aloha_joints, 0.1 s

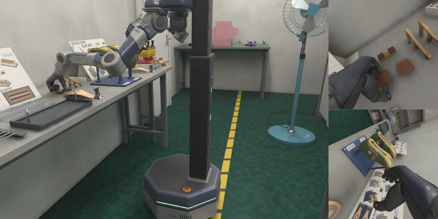R joints 75 75 -54 96 106 -89 -79, 464 -308 1123, 50 0 -86, 0 100 0, 70, tips 15 4 124, 21 89 125, 4 89 125, -13 90 122, -27 90 109. L joints 50 55 -65 63 53 -55 5, 633 327 858, 0 -14 -99, -100 0 0, 22, tips 16 -21 107, 17 -72 108, 7 -44 74, -10 -41 66, -22 -39 59. Torso joints 599. Base. Camera -380 1421 1203, 31 -89 -32, -95 -32 -3
[0.872, 0.951, -1.140, 1.091, 0.920, -0.953, 0.087, 0.23, 0.016, -0.021, 0.107, 0.017, -0.072, 0.108, 0.007, -0.044, 0.074, -0.010, -0.041, 0.066, -0.022, -0.039, 0.059, 1.306, 1.306, -0.949, 1.683, 1.856, -1.554, -1.372, 0.73, 0.015, 0.004, 0.124, 0.021, 0.089, 0.125, 0.004, 0.089, 0.125, -0.013, 0.090, 0.122, -0.027, 0.090, 0.109, 0.599, 0.000, 0.000, 0.000]

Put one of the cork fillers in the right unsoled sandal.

[0.872, 0.951, -1.141, 1.090, 0.920, -0.953, 0.087, 0.20, 0.016, -0.023, 0.106, 0.017, -0.069, 0.106, 0.007, -0.044, 0.071, -0.010, -0.041, 0.063, -0.022, -0.039, 0.057, 1.306, 1.306, -0.949, 1.683, 1.856, -1.554, -1.372, 0.73, 0.015, 0.004, 0.124, 0.021, 0.090, 0.125, 0.005, 0.089, 0.125, -0.012, 0.091, 0.122, -0.027, 0.091, 0.109, 0.599, 0.000, 0.000, 0.000]
